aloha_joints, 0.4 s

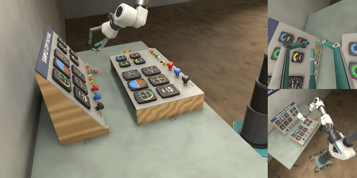R joints 51 104 -105 98 30 -64 -59, 159 -918 1008, -19 -78 -60, -17 62 -76, 26, tips 0 -20 199, 17 10 199, -17 10 199. Torso joints 511. Base. Camera 1108 -332 1392, -79 -31 -53, -32 94 -8
[0.889, 1.820, -1.828, 1.718, 0.528, -1.116, -1.035, 0.15, 0.000, -0.020, 0.199, 0.017, 0.010, 0.199, -0.017, 0.010, 0.199, 0.511, 0.000, 0.000, 0.000]

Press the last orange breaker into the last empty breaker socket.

[0.778, 1.500, -1.974, 1.300, 0.766, -0.986, -0.564, 0.15, 0.000, -0.020, 0.199, 0.017, 0.010, 0.199, -0.017, 0.010, 0.199, 0.511, 0.000, 0.000, 0.000]
